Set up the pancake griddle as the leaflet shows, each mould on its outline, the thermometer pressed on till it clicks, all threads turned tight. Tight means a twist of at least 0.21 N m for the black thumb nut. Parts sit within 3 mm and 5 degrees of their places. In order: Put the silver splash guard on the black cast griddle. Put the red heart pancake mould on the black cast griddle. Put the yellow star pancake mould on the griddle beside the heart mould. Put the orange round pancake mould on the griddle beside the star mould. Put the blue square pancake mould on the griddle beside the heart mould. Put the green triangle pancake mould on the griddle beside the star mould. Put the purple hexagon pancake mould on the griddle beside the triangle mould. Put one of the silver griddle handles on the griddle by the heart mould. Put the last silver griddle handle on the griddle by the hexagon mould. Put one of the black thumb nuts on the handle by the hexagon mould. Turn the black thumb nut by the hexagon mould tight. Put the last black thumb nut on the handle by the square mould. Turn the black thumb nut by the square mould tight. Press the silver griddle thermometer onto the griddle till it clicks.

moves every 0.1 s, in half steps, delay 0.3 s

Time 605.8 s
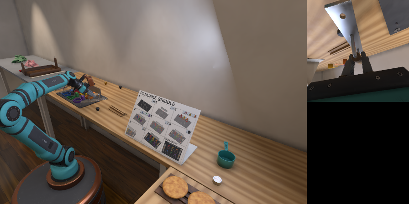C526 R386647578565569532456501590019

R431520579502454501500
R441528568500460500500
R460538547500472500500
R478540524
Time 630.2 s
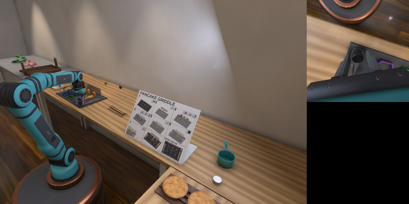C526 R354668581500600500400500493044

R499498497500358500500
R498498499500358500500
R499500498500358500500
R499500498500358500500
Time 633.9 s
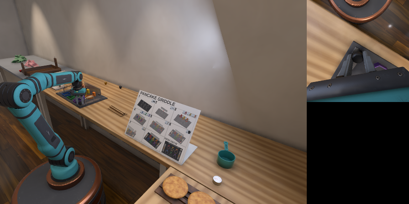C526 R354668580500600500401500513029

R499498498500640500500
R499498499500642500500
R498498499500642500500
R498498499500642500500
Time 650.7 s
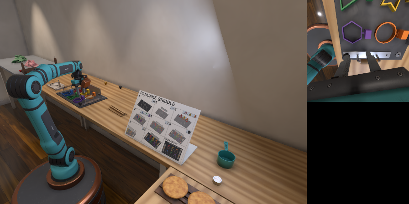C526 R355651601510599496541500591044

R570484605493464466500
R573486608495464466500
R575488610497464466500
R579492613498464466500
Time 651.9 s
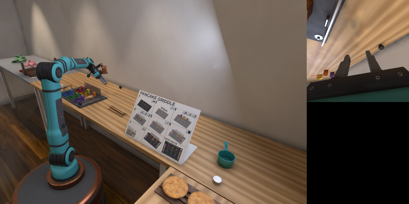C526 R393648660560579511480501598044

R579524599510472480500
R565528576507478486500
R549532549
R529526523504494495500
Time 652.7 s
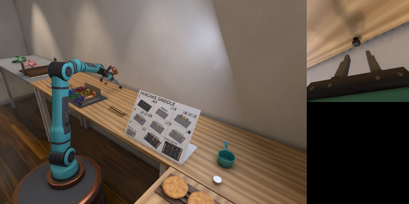C526 R413657686567567531458500591044

hold
hold
R500496496
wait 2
R509512500500494500509
R518528504498488499500
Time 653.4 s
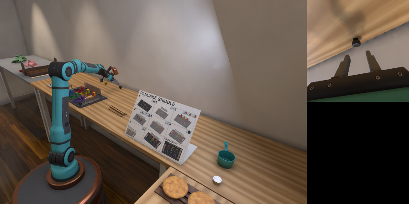C526 R414658685567567531458500591044

R527544508498486499500
R528550512500488500500
R524544510
R519536506
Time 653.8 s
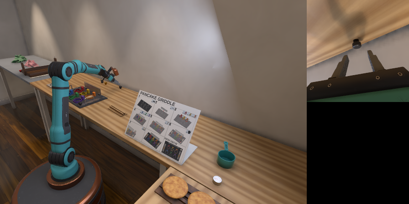C526 R416662686566567534454501589053

R513522505
R510514503
R506506501
hold
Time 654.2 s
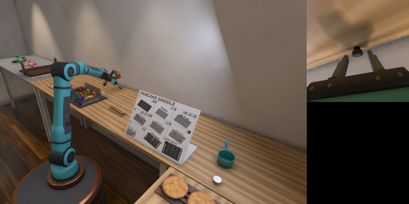C526 R419669688565567536451500587053

hold
hold
R499496497500500500460
R499496497500500500460
R499496497500500500460
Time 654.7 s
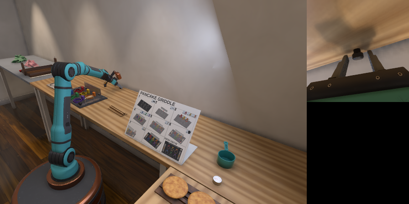C526 R420670688565567536451500587053

hold
R499484497
R497458496
R479430493
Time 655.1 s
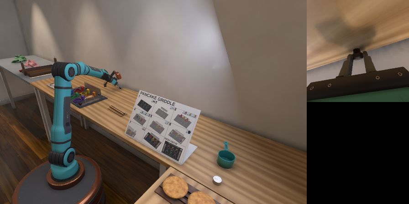C526 R420670688565567536451500587029

R448412482500498500500
R418408475
R398412470500496500500
R389424464500494500500
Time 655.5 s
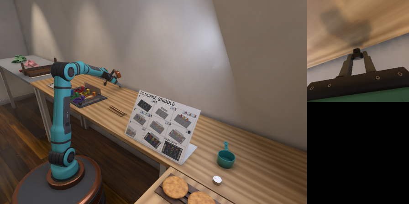C526 R418663688565567536451500587029

R381440459500494500500
R377456453500492500500
R373468447500492500500
R372478445499490502500
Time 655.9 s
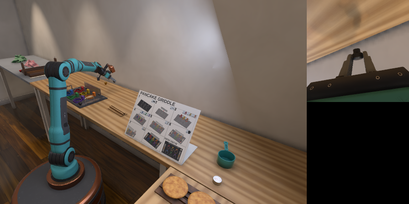C526 R401649683564567538449501586029

R371484442499490502500
R371490442499490502500
R371494441500490500500
R370496441502490501500
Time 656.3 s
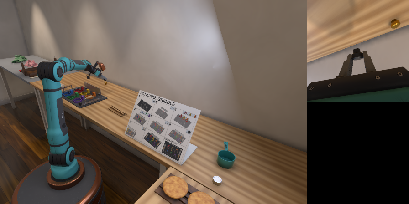C526 R380644675562566541445501583029

R372498442500490503500
R373502440499490502500
R371504441499490502500
R371506441499490502500
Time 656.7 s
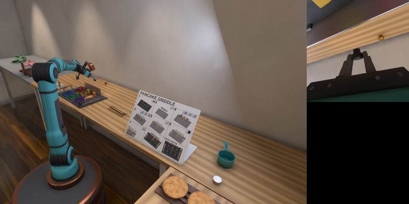C526 R358643665560566545440500580029

R369506442499490502500
R369508445499488502500
R367510446499488502500
R367514451500488503500
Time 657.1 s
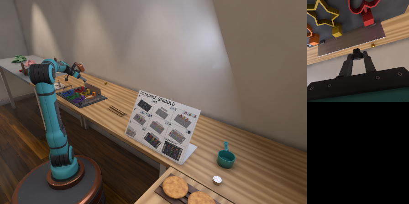C526 R336644656557566548435501576029

R367520456499488501500
R365530465499488501500
R366540477499488501500
R376550487500490500500
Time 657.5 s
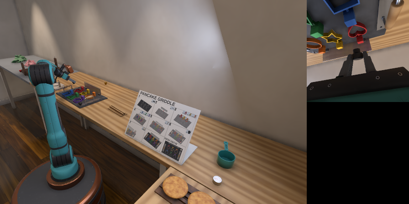C526 R313645647554567552430500572029

R390558494501490501500
R418560499
R453556499
R480544499498498501500
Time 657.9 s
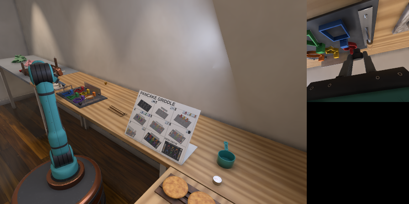C526 R291652643550567555426501567029

hold
hold
R500500497
hold
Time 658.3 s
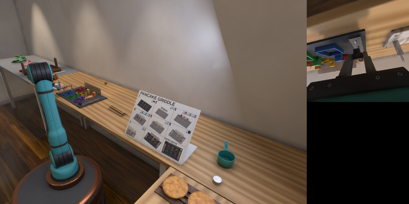C526 R283661643549567556424500565029

hold
R500500500
R501504502
R501508502
R502510499
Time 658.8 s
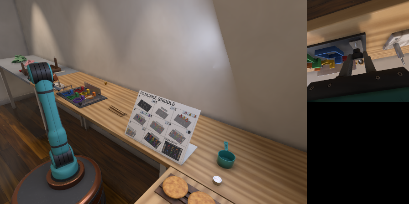C526 R283662643548567556424500565029

R500510497
R500510497
R500510497
R500508497
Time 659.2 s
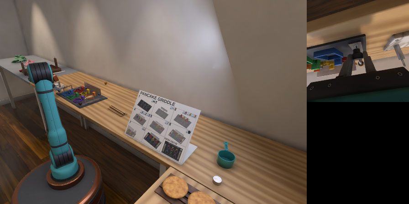C526 R283664644548567556424500565029

hold
hold
R502500499501500502515
hold
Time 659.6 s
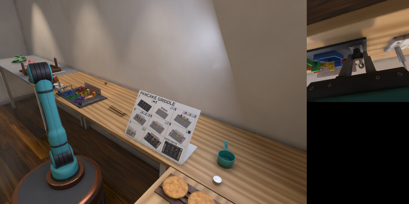C526 R283666644548567556424500565029

hold
R500498497
R500496497500498500500
R499498498497492503500
R497496500491484508500
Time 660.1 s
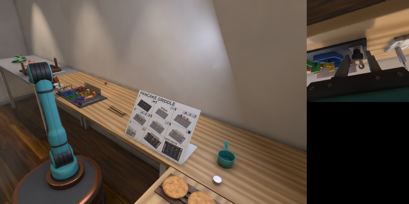C526 R283666644548567556424500565044

R496496498483476511500
R496496498478470515500
R494496499475464516500
R494496499474462515500
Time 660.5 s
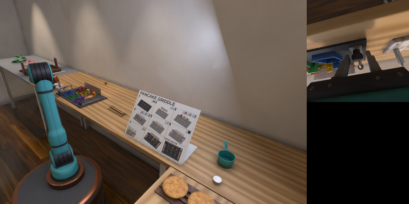C526 R283666644542571556419500559044

R495496499473462514500
R495496498472462512500
R496494495470464511500
R498494494470464511500
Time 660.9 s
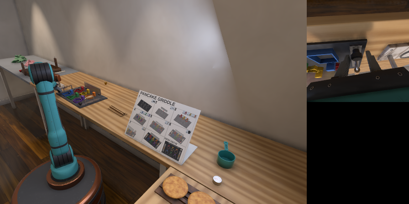C526 R282666644524582551409501541044

R498494494470462510500
R498494494470462506500
R499494494472460504500
R499494494474460502500
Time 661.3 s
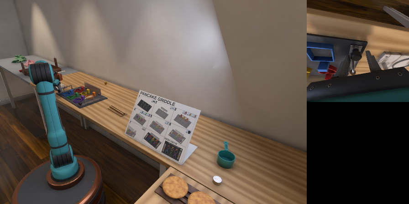C526 R281666644509591539402500520044

R499496494474458500500
R500496496476458499500
R500496496480456497500
R501496494482456496500
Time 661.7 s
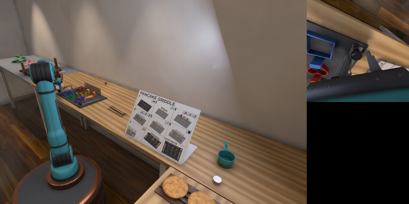C526 R281665643500597525400501497044

R501496494485454495500
R501498494484454496500
R501496496487454496500
R501496496489454496500
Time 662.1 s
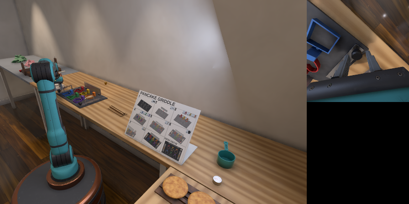C526 R281665643497599514404501471044

R502498496492454494500
R502498497494456494500
R502498497495468497500
hold
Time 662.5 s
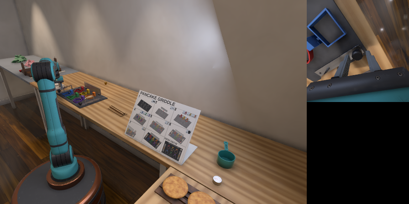C526 R281665643497600506416500446044

hold
hold
hold
R501496498498484499500
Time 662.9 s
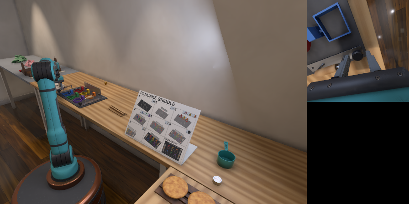C526 R281665643498600503425500434044

R503498497498468496500
R503498497498456496500
R501500496497452497500
R500498497499452498500
R500500497499452498500
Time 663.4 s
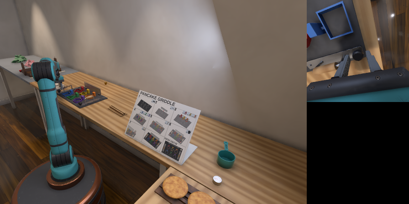C526 R281665643499600502435501424044

R501498497499452498500
R501500497499452498500
R501500497499452498500
R499500498500452500500
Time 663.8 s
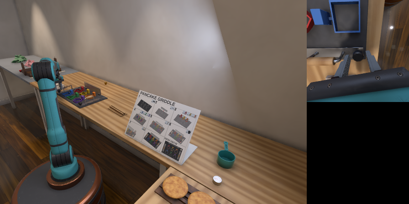C526 R282665642500600501459501409044

R499500498500452500500
R500500498500452500500
R502500498500452500500
R502500498500452500500
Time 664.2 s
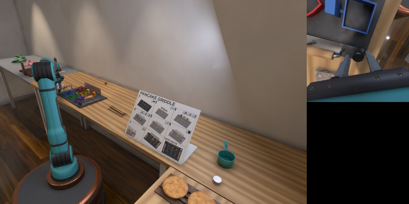C526 R281666642500600500486500401044

R500498498500452500500
R500500498500452500500
R500500498500452500500
R500500498500452500500
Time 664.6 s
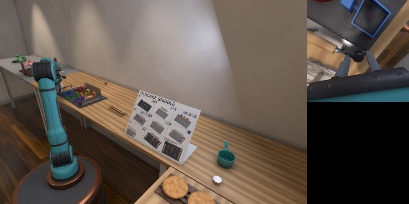C526 R282666642500600500515500401044

R501500498500452500500
R501500496500452500500
R500500496500454500500
R499498497500460500500
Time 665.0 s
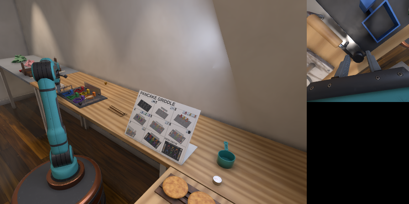C526 R282667643500600500542500409044

R499498497500468500500
R501498498500476500500
hold
hold
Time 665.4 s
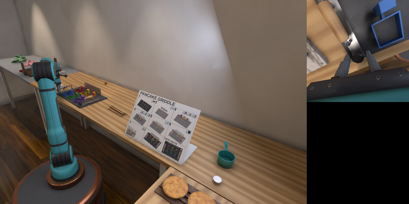C526 R281667642500600500563500423044

hold
hold
R500498497500500500460
R500498497500500500460
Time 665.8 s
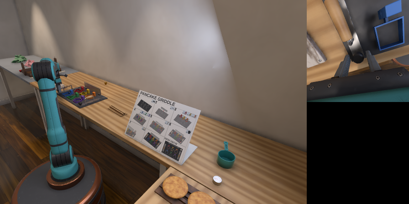C526 R282667642500600500568500427044

R500498497501500501460
hold
R499498499500524500500
R500498497500566500500
R500498497502606501500
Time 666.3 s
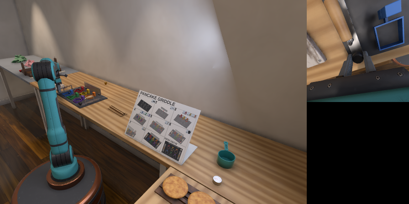C526 R282667642500600500568500426029

R500498497502628501500
R499498497502636501500
R499498498500636500500
R500498498500638502500
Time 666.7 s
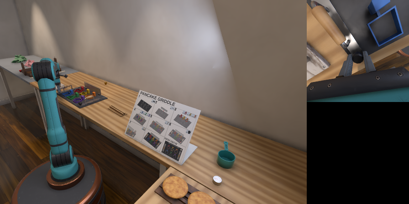C526 R282667642500600500534500406029

R500498500500638502500
R500498500501638502500
R500498500501636502500
R500498500501636501500
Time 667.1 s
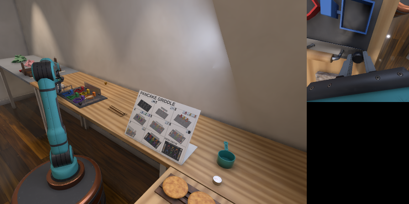C526 R282667642500600500456500410029

R500498500502636501500
R500498500502638501500
R500498500502638500500
R500498500502638500500
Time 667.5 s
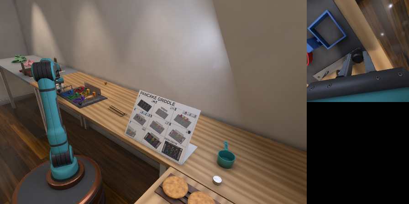C526 R282667642500600500405500470029

R500498500502638502500
R500498500501638502500
R500498500501636502500
R500498500501636501500
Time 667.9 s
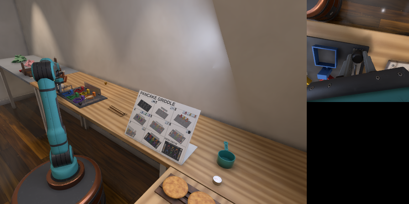C526 R281667642500600500412500548029

R500498500502636501500
R502498501502638501500
R502498500502638500500
R502498500502638500500
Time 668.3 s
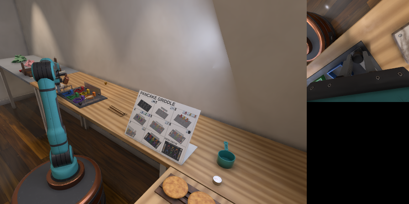C526 R281667642500600500474500597029

R502498500502638500500
R502498499502614499500
R502498499502570499500
hold
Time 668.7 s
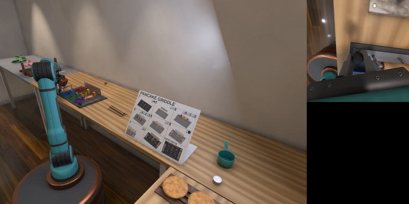C526 R281667642500600500552500585029

hold
hold
hold
R501498498500500500515
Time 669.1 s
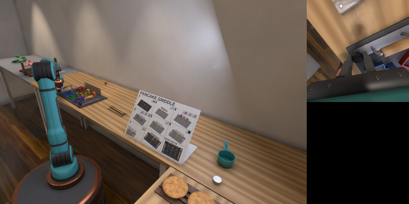C526 R281667642500600500582500557029

hold
hold
hold
R500496497503476500500
R500496497503430500500
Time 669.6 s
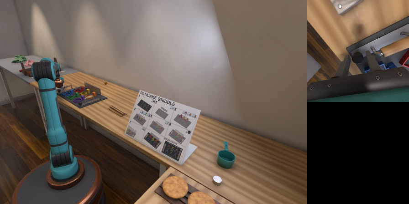C526 R282668643500600500582500557044

R500496497501390498500
R500496497500366500500
R500498497500360500500
R501498497500358500500
